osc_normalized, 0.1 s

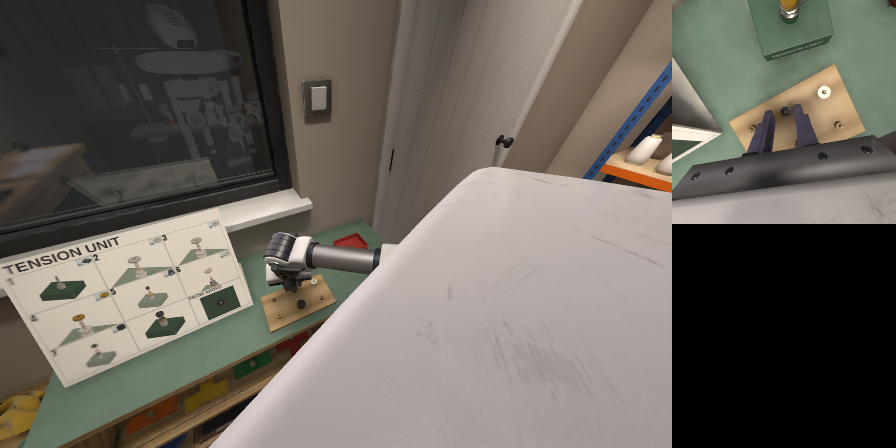R 589 -297 56, 27 -21 -94, -62 -79 0, 27. Base. Camera 225 -66 610, 50 -60 -62, -76 -64 0

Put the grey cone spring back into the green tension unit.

[0.000, 0.000, 0.000, 0.000, 0.000, 0.000, 0.51, 0.000, 0.000, 0.000]
